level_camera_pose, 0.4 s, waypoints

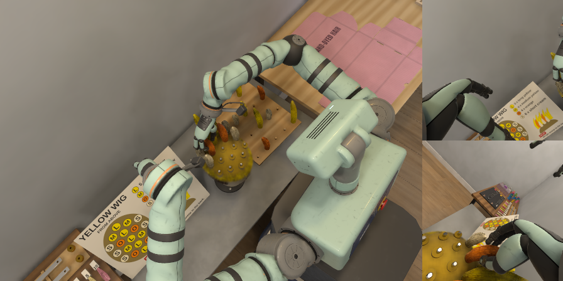R -120 935 417, 5 100 -2, -68 2 -74, 21, tips 13 24 104, 21 57 105, 6 58 105. L -218 762 251, 0 100 0, 79 0 -61, 81, tips 13 10 103, 18 -89 104, 3 -90 105. Base. Camera 1302, -11 91 41, 99 12 0
R470734354505600498432502426021t500500500i500500500m500500500 L446691313500600500579500439081t500500500i500500500m500500500 B500500500

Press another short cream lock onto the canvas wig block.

R482728356505600498433502426023t500498500
